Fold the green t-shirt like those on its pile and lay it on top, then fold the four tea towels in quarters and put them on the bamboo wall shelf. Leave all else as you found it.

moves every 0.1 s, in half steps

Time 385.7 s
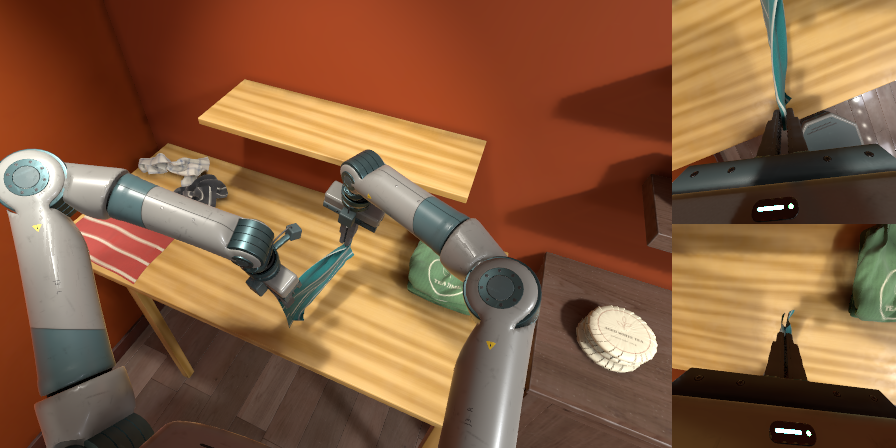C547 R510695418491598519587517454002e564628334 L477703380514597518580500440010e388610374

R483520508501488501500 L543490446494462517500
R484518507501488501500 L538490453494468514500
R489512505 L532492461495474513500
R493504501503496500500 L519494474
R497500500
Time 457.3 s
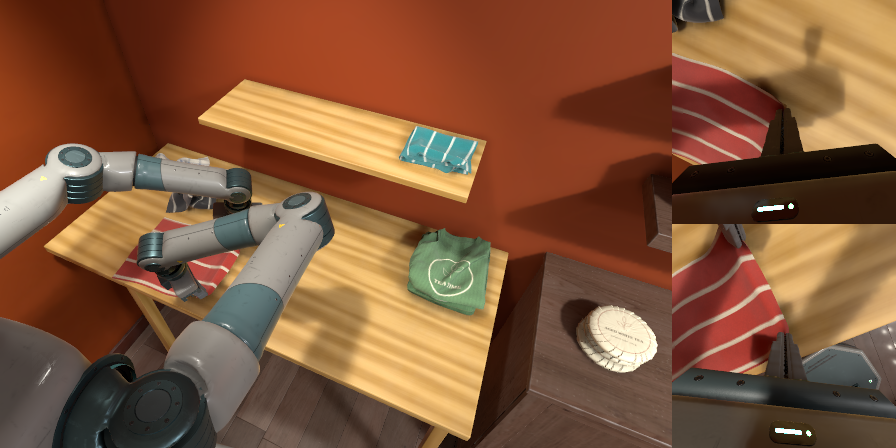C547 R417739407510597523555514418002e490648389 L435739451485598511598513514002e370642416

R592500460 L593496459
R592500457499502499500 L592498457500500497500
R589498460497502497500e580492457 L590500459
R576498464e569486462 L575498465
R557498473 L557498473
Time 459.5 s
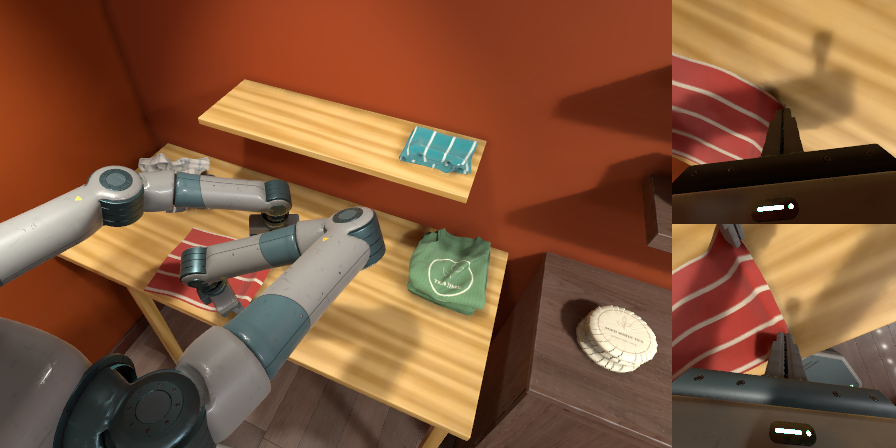C547 R441739397512597522555512418002e512646379 L459739441486598511598512514002e391647406

R473466506500480483500 L471468508492520488500e441474537
R459458512501474477500 L459460512489526486500
R450454514501470475500 L449454516489532483500
R449456516499468476500e412456547 L444456517491536484500
R449460516498466480500e421454539 L446458518492538486500
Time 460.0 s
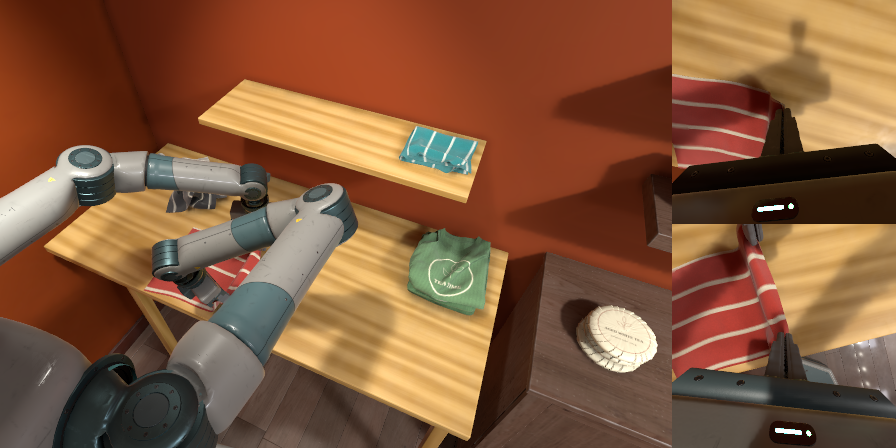C547 R433731399522594526571503429002e497639388 L450731444498600506600503494002e373640415

R449462516496466484500 L447460517493538487500
R449464516496464487500 L447462517495538486500
R446464515493464490500 L444464520496538487500
R444466517493464490500 L443466521496540487500
R444470517492464491500 L444470520498540486500
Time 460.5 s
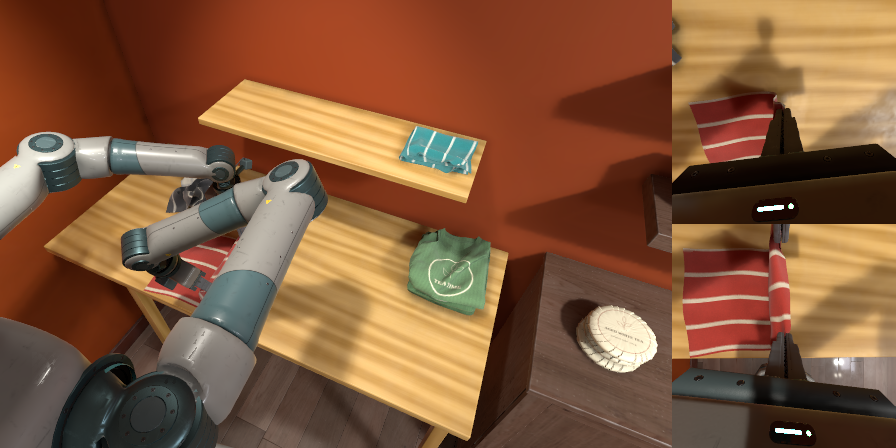C547 R422724404524593529587492451002e483630393 L439724447509600501594492466002e354637421

R446476515490464493500 L444474520498540486500e422496511
R447480514490464493500 L447480520500538486500
R452486513490464493500 L450484520500538486500
R453494511489464494500 L453492517502538484500
R456500511489464494500e467490506 L454500516502538484500
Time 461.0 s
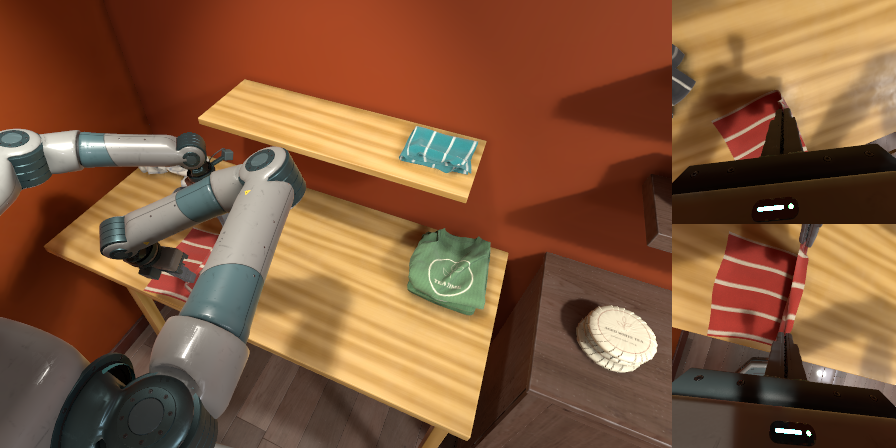C547 R412720407523593529595485473002e474626395 L429720451518598497581484443002e338637422

R456506511487466493500 L456506517503538483500
R456514511486466491500 L456514517502538482500
R454520510486466491500 L454520519503536480500
R453526511485466490500 L450524520503534477500
R449530513485468490500 L447530520503534477500
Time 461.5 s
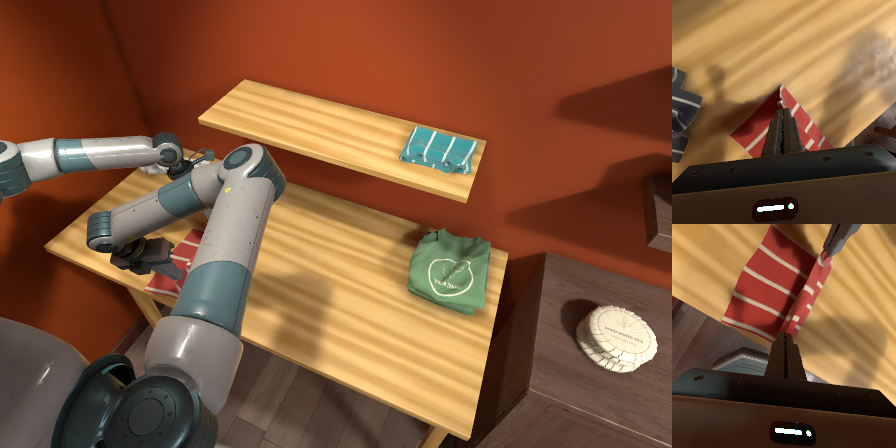C547 R401723411523594526597476503002e464626397 L417724455530595490557474422002e324644421

R443534515483472488500 L444534522502530476500e445548486
R440538515485476487500 L440538524502526476500
R437542515485482487500 L437540527501518477500
R437544515488488487500 L437542527499512479500
R440546515490496487500 L438544525498508480500
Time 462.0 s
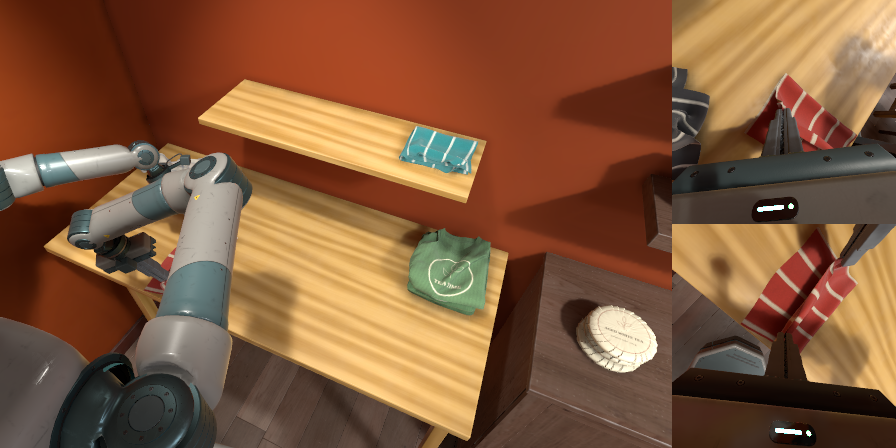C547 R389732415529594520592467522002e446633397 L404732459543589483537466414002e311654417

R443546513493498487500 L443546524498504480500
R452540510493500490500e424558487 L451540521499502484500
R462532506495500491500e445560486 L464532517499500487500
R479520501e469548491 L480518511
Re489530494 L493508507502500496500
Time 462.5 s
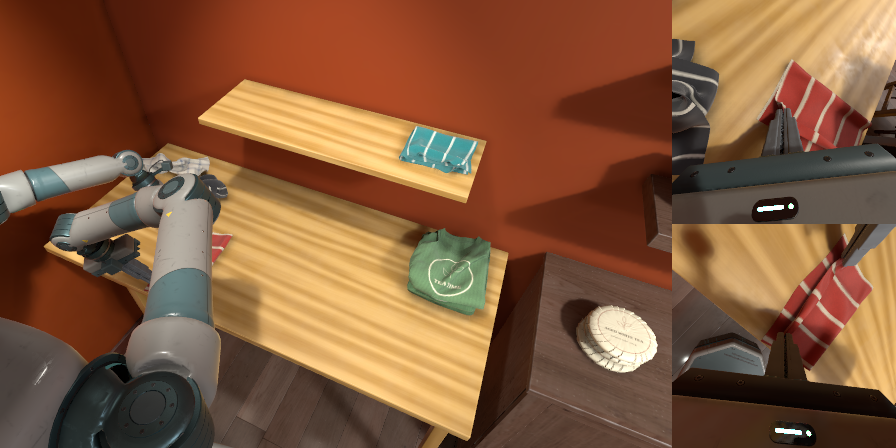C547 R379740419537592516589460524002e431643395 L394740463552583479531459414002e306663414

hold
hold
hold
hold
R500500500 L496498498
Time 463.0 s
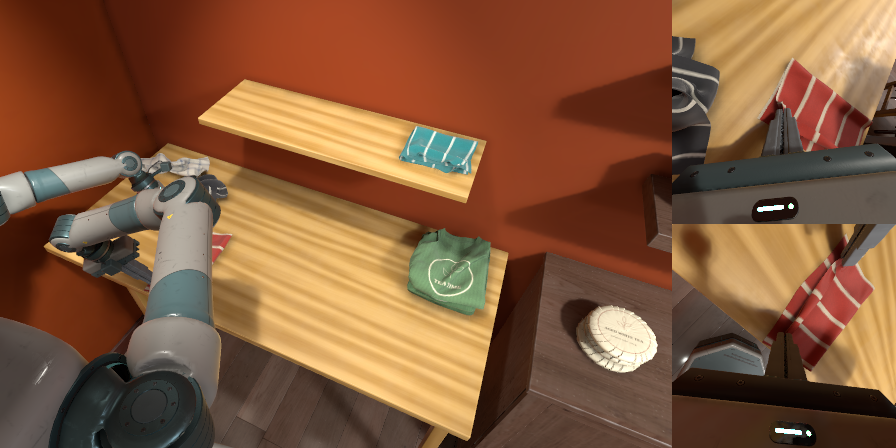C547 R379740419537592516589460524002e431644395 L394740463552583479531459414002e306663413

R500500506 L493496496
L493496496
hold
L500498497
hold
hold
R501498499
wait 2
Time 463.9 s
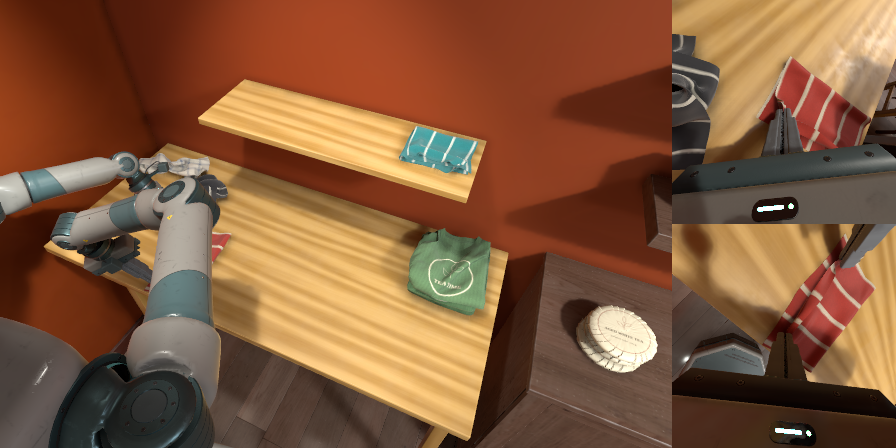C547 R378740420536592516589461524002e431645395 L393740462553583480531460414002e304663413

hold
hold
R503498497 L506498497
hold
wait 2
R502496496500500500514 L503496500500500500514
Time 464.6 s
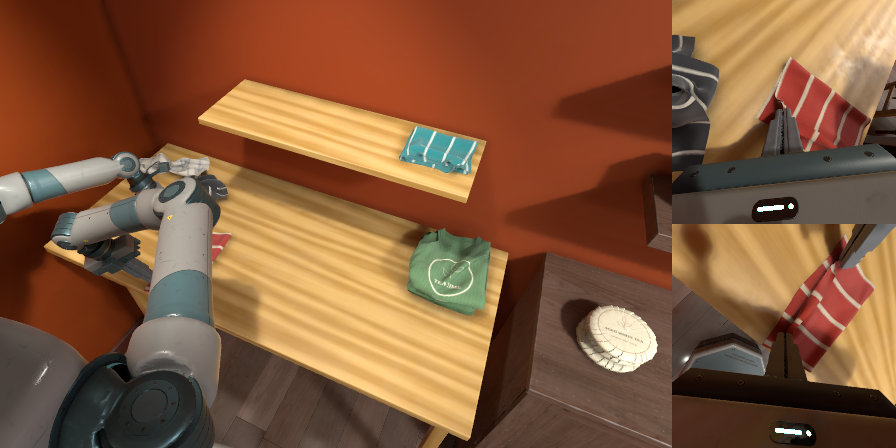C547 R379740420536592516589461524002e431645395 L393740462552583480531460414002e304663413

R499494496 L501494501
R497492494 L501492504
R496492493 L501492504
hold
hold
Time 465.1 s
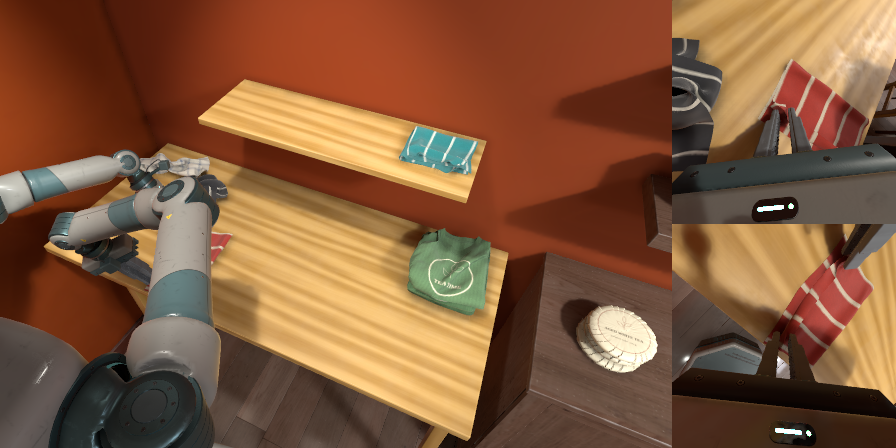C547 R378739419536592516589461524016e431644395 L393739464553583480531460414016e305663413

hold
hold
R496488498500500503500 L496488501503502503500
R489478500500500506500 L490478504505504506500
R480464499501502510500 L481464509508506509500e497466508
R475456499501504513500 L477456511511506512500
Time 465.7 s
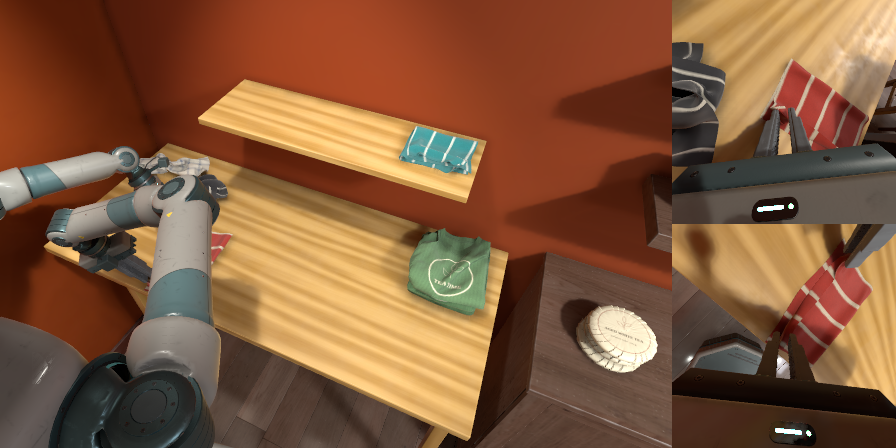C547 R376737419534593515590463524016e431643395 L392737465550585481530463412016e304660414

R476458498501504513500 L478456512511506512500
R480464499501502510500 L483464511508506509500
L489478505
R496488498 L496488501503502503500
hold
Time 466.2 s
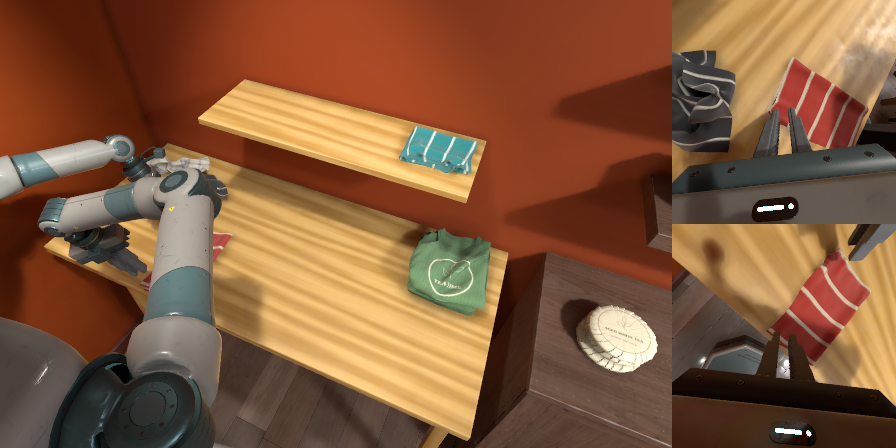C547 R372730420528595516592469522016e433639396 L388730467545588484529469409016e302654415

hold
hold
R518496499501498504519 L499496499501500501519
R540492501500494508500 L497496500503502503500
R568488505502488514500 L499494501506502503500
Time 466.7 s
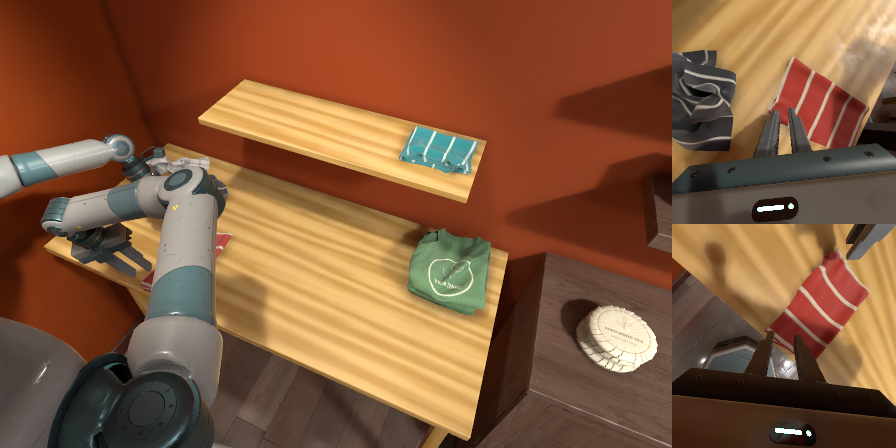C547 R374730420526595516593470523035e437638396 L388730467544589485529470409016e302653415

R587484508502482520500 L499492501507502504500
R600484513504478521500 L499492501510502505500
R604486517504476524500 L497492503510504505500
R603488524504474524500 L500492503511504506500
R598490534502474526500 L501494504511504506500
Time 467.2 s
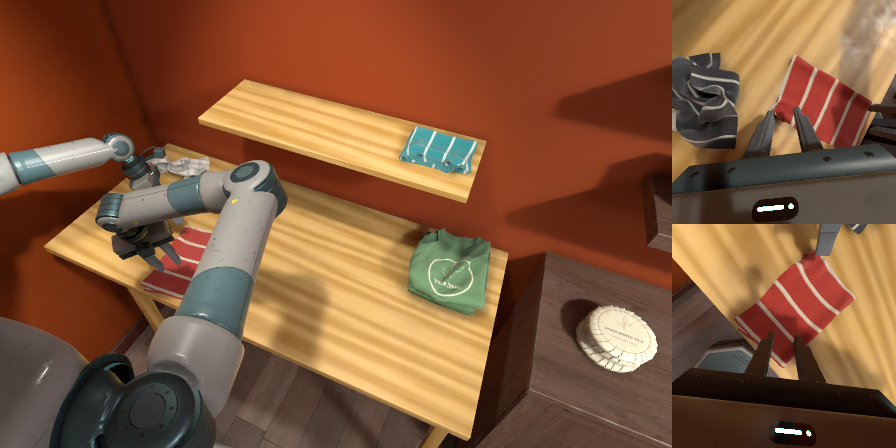C547 R394727424508597521591485537035e469635396 L387729468541591490528477407035e301652415

R589492548502472526500 L504496504513506507500
R579496563501472524500 L504498504511506509500
R566500578499472520500e584514470 L507500504511508512500
R558506588498474516500e550514480 L510502505510508513500
R550512593497476511500 L516508502508508514500
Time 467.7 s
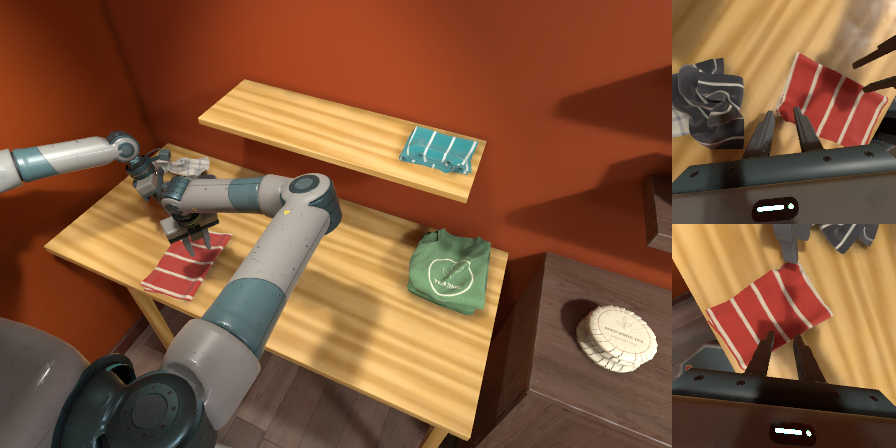C547 R411727438488597520583499556035e493637390 L388729470534594496524487404035e303650416

R547518596497478508500 L518512502507508516500
R543524595497478506500 L523516498505508514500
R538526593497480503500 L524516499505508514500
R530526579499484501500 L523514498505506511500
R519520561500488503500 L517512498504504510500e541496508
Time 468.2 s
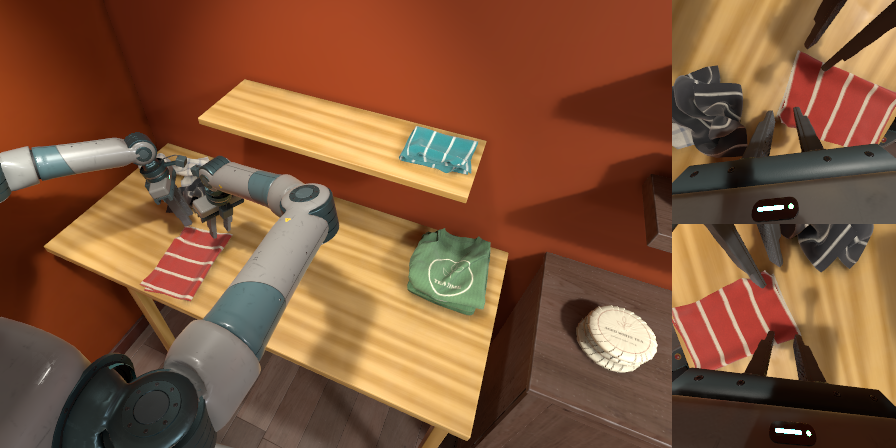C547 R419732459481597514573505568035e490643390 L393733470523597498520493402035e312649419

R512512536501492501500 L511506497
hold
hold
hold
hold
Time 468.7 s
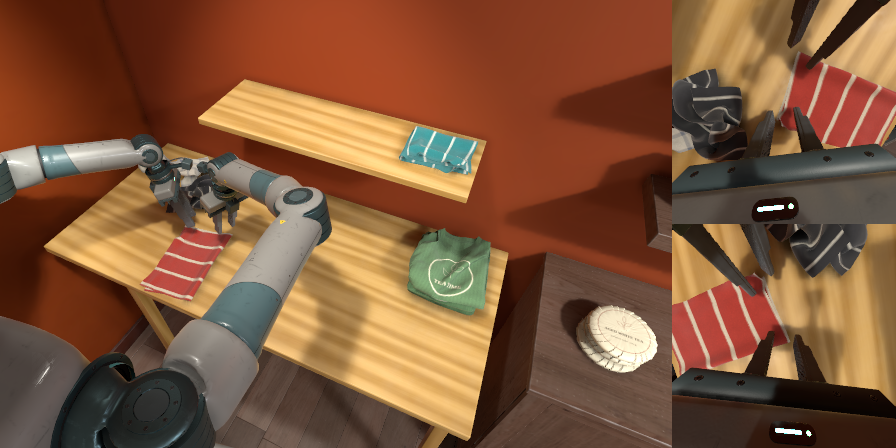C547 R421734463479597514571505570035e488646391 L394734470521598498519494402035e315648419

hold
R497524500 L501524501
R494548500 L503548503
R494558500 L503556503
R496544501500500500500 L501544501
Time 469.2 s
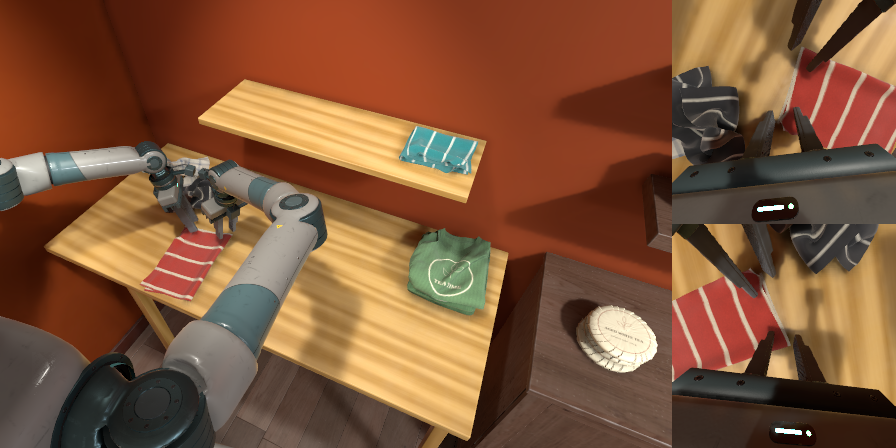C547 R420741464479597514571505570035e486650391 L394741471521598498519494402035e317652419

R499524499 L500522500
hold
hold
hold
L500500497
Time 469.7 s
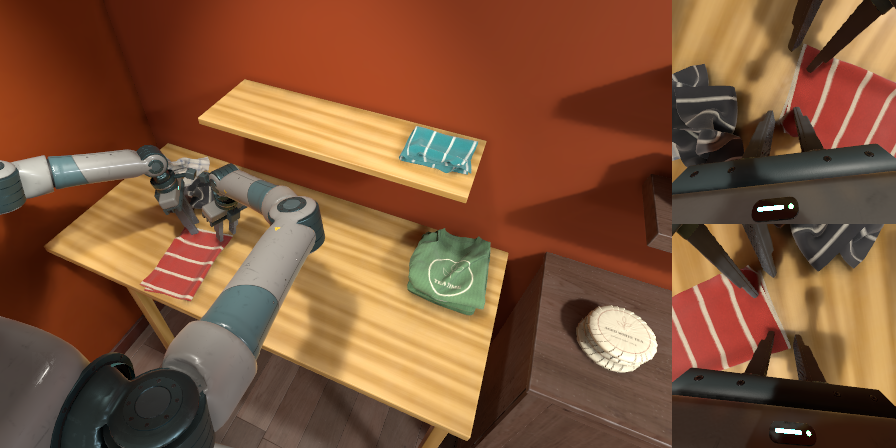C547 R420744464479597514571505570035e484652391 L394743471521598498519494402035e318654419

hold
hold
hold
R500500497 L500500497
R500502497 L500502497
R500504497 L500506497
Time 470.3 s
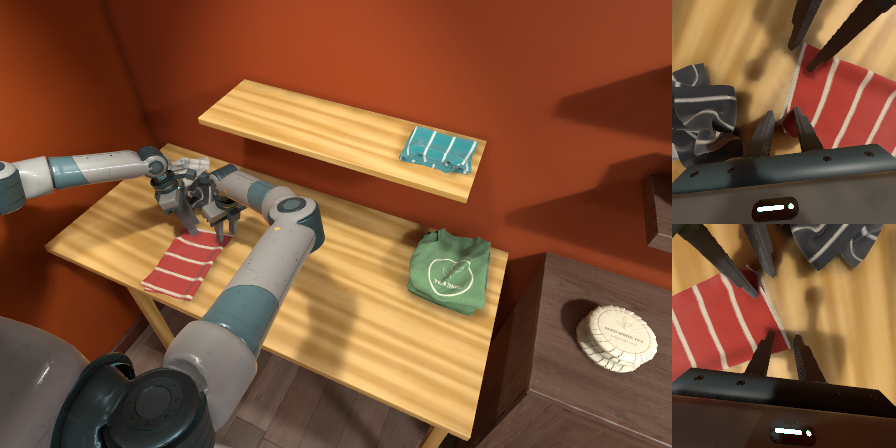C547 R420744464479597514571505570035e484652391 L394744471521598498519494402035e318654419

R500506497 L500506497
R500506497
hold
hold
L501506499500500500500
L501506499503500500500
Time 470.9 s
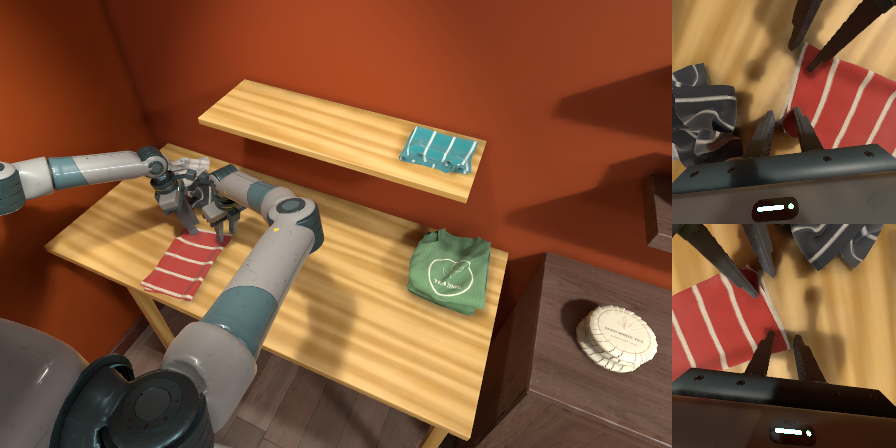C547 R420744464480597514571505570035e484652391 L394744471521598499519495402035e318654419

hold
L500504497
L500504497
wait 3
R499506496500500500465 L500504494500500500465
R496506493 L502504490
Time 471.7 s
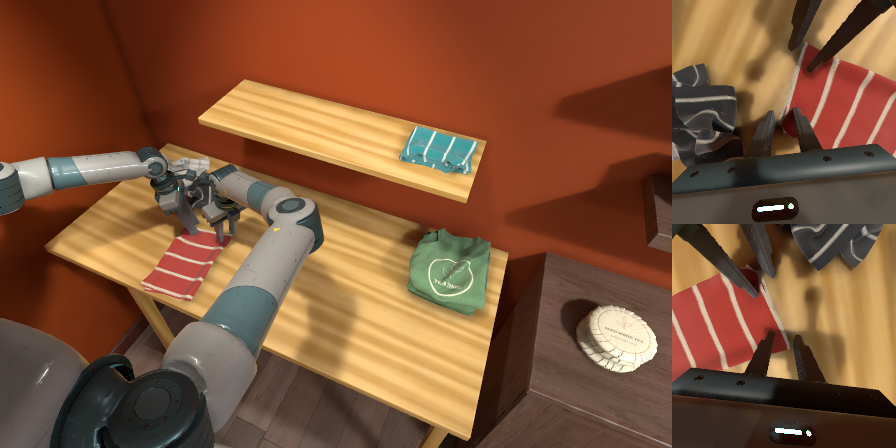C547 R420744464480597514571505570028e484652391 L394744471521598500519495402019e317654419

R493506490 L502506487
R496506487 L499506484
R496506487 L500506483
R496508487 L499506484
R499506490 L499506487
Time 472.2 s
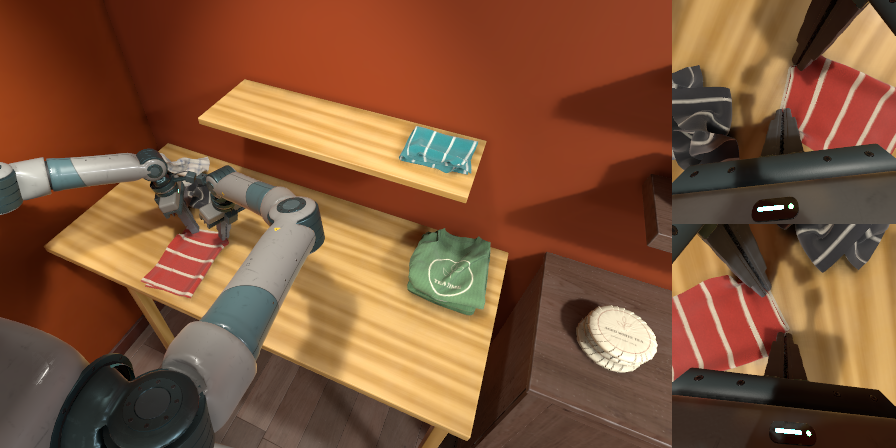C547 R418744463479597514571505570003e484652391 L395744469521598500519496402002e316654418

hold
R500506494
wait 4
R499498493 L499496493
R499488490 L497486491
R497472489 L497472489
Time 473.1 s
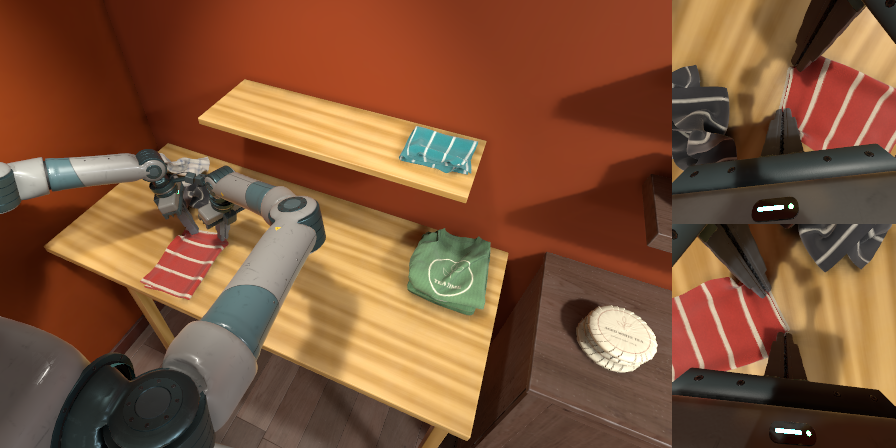C547 R418743462480597514571505570003e485651391 L395743467521598500519495402002e315654418

R497458489 L497458489
R497456489 L499456487
R497464489 L499464490
R499478493 L499478493
hold
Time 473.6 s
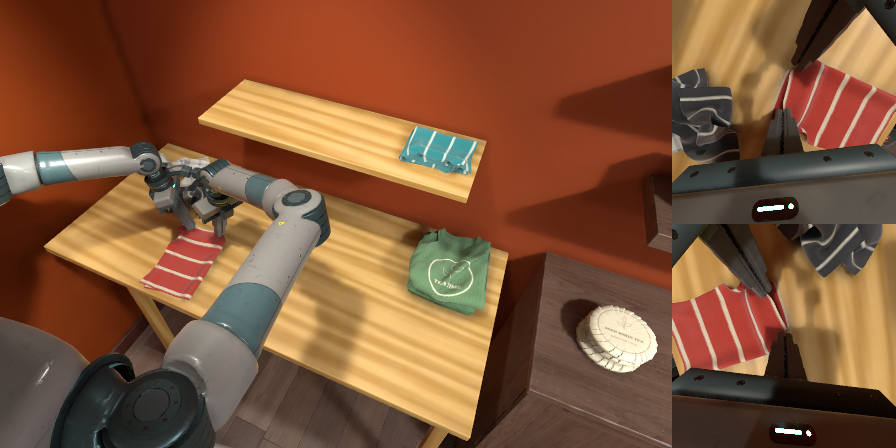C547 R417736460480597514571505570003e487647391 L394736466521598500519496402002e312650418

hold
hold
hold
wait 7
R501504499503500503500 L501504501500502503500
R501512501507500507500 L501512504500506506500
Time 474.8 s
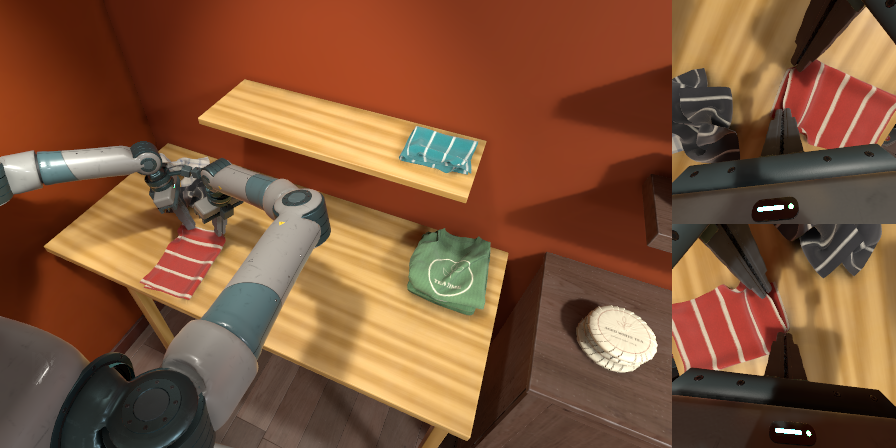C547 R417736460479597515571505570003e487647391 L394736466521598499519495402002e312650418

R504522504511500512500 L504522507500508508500
R505526509517500515500 L504528510498510510500
R504526507517500515500 L504528510500510508500
R504520504514500512500 L501522507501508507500
R501510501508500509500
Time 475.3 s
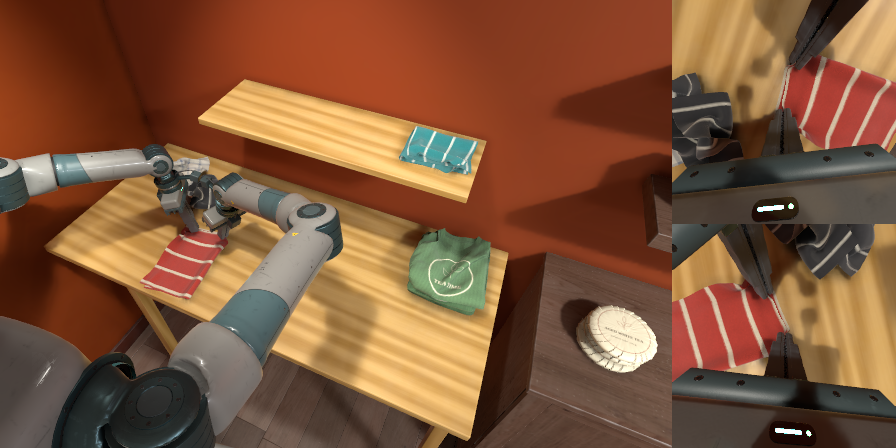C547 R418742462470592524570505571003e494652387 L395742468515599497512496401002e320653419

L500504500
hold
hold
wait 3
R499498499
hold
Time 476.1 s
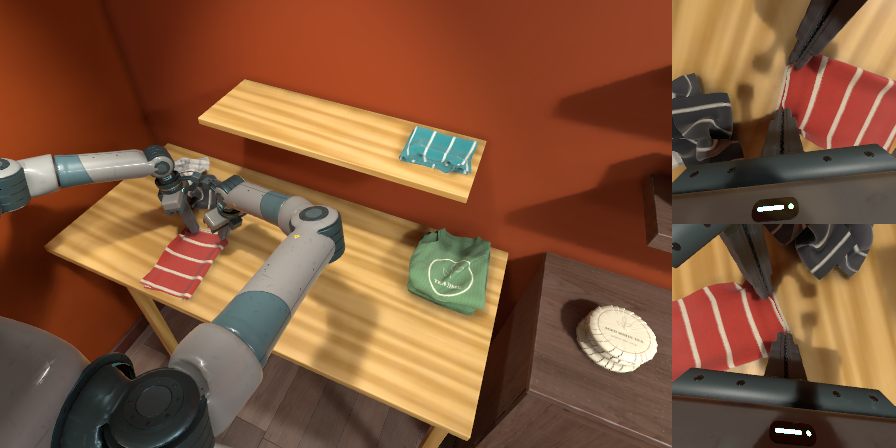C547 R418742462469592525570505571003e495654386 L395743469514599498512496401002e320653419

hold
hold
L496496501498504504540
L493494504497508508540
L493492507497512511524
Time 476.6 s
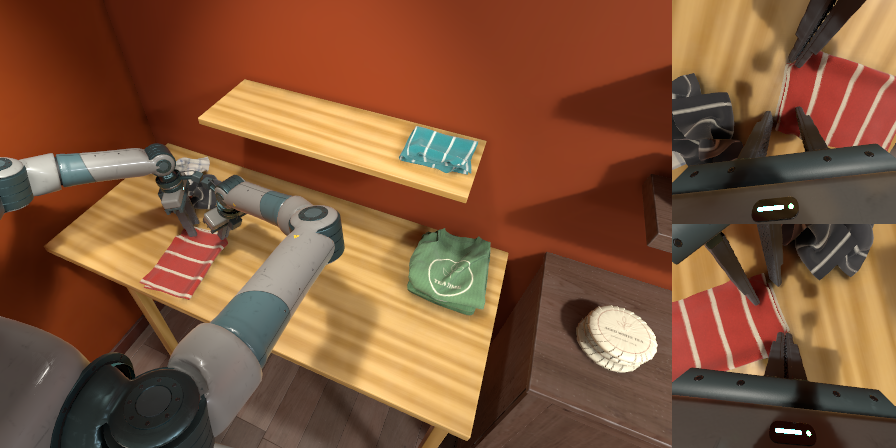C547 R418742462469592525570505571003e495654386 L394742469511599496509495401042e322653420

L494494505500512511500
L496494504500508508500
hold
hold
hold
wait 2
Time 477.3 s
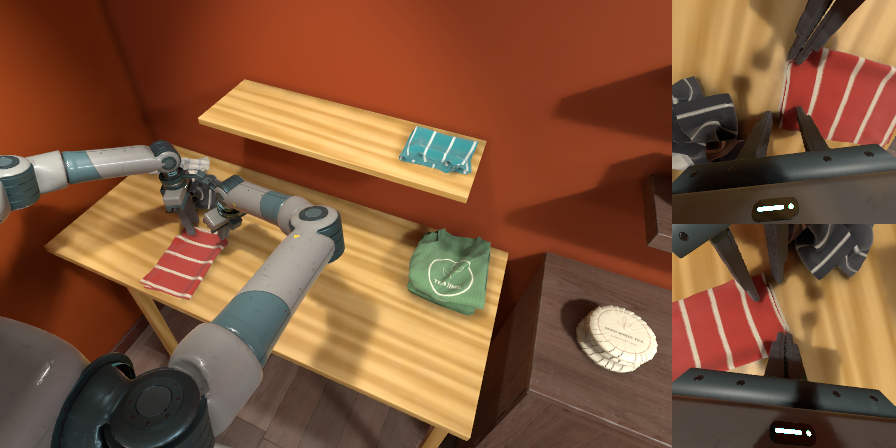C547 R418742462469592525570505571003e495654386 L394742470507600495505495400044e326652420

hold
hold
hold
L497500497
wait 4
L510502493
L517506489
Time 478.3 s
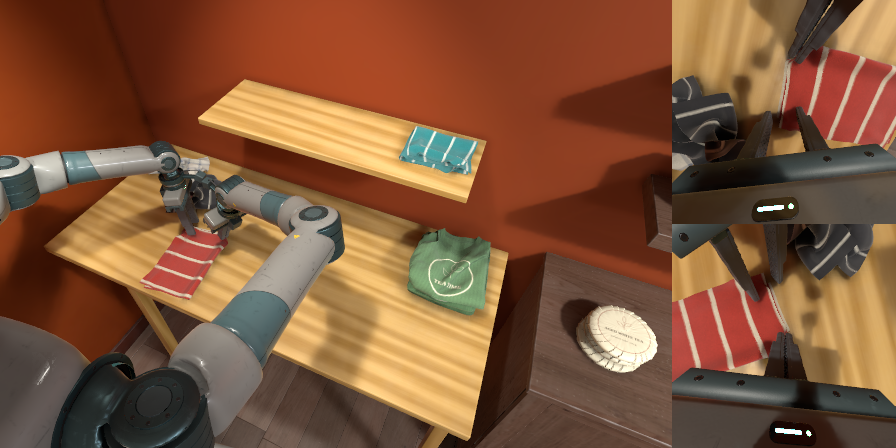C547 R418742462469592525570505571003e495654386 L394742470507600495505495400044e326652420

L517508489
L509506495
hold
hold
hold
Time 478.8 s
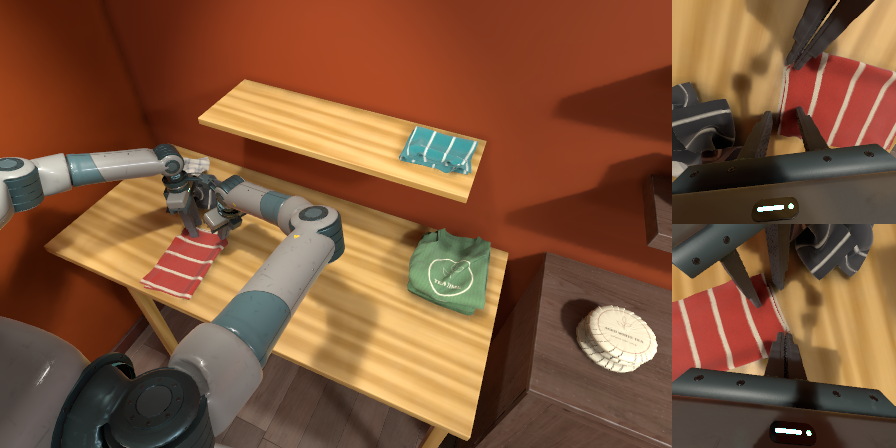C547 R418742462469592525570505571003e495654386 L396744469507600495505495400044e328653420

hold
L500502497
L500504497
L500508497
L500508497
hold
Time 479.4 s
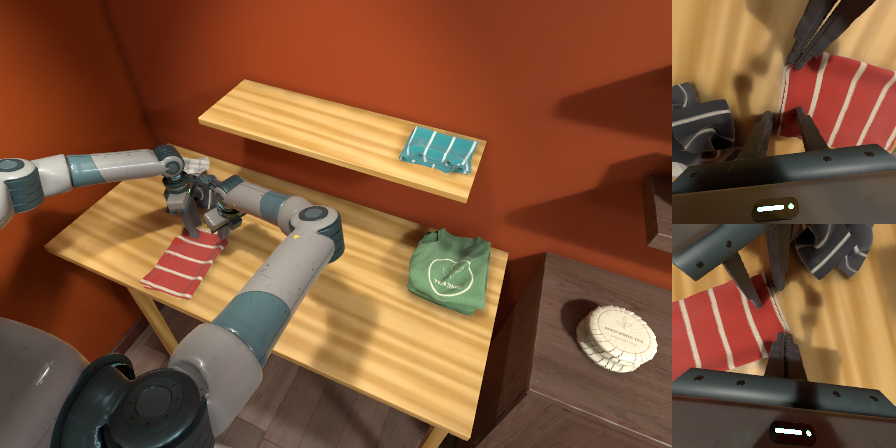C547 R418742462469592525570505571003e495654386 L396744469507600496505495400043e328653420

L500508497
hold
hold
L499508493497500500460
L500506486497500500460
L502506479496500498467
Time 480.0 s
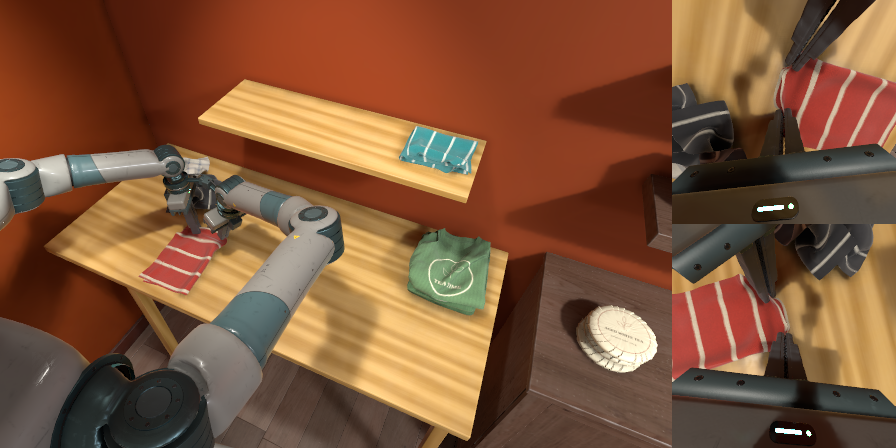C547 R418742462469592525570505571003e494654386 L396744468507600495505495400003e328653420

L498508480497500500500
L498508480
L498506480
L498506483
L497508489497500500500
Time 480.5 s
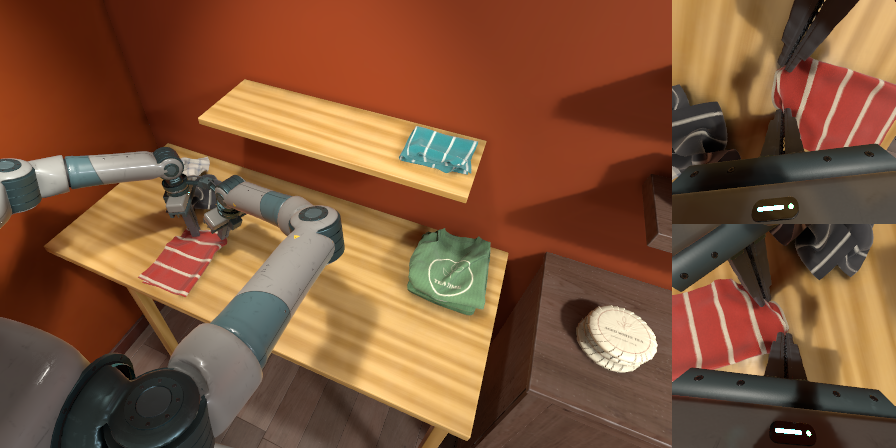C547 R418742462469592525570505571003e494654386 L396744466507600495505494400003e326654420

hold
hold
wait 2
R499492496 L497498491
R497484491 L496488490
R495472489 L496474487
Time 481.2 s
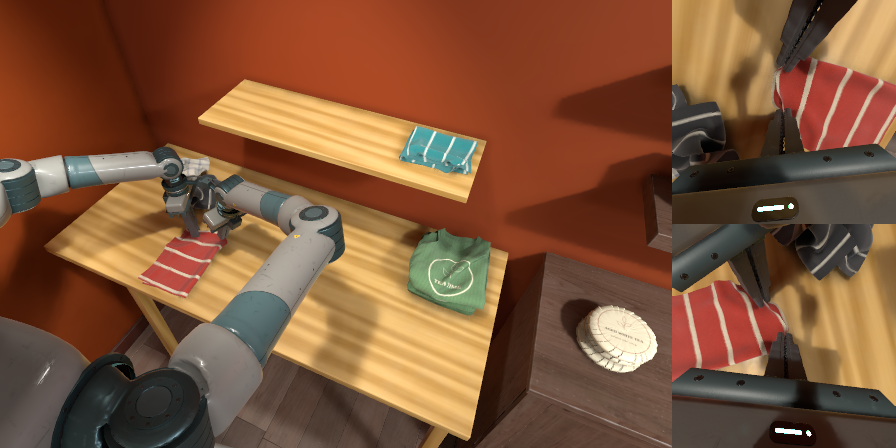C547 R418741462469592525571505571003e495653386 L396744465507600493505493400003e326654420

R493466484 L496460487
R493466484 L497456489
R495472486 L497464491
R497482491 L497478494
L499490496
